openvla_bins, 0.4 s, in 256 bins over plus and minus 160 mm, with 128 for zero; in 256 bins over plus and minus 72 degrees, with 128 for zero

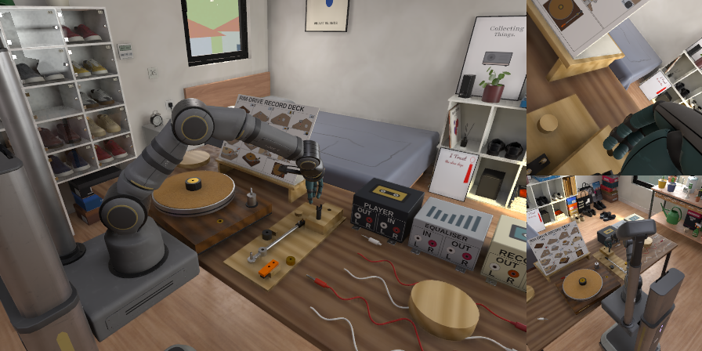R 159 70 1012, 1 90 44, 48 -39 79, 28, tips 13 19 105, 18 60 105, 3 60 105. Base. Camera 1417, -2 -90 -44

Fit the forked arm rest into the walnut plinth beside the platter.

134 140 132 128 129 128 89 128 128 128 128 128 128 128 128 128 128 128 128
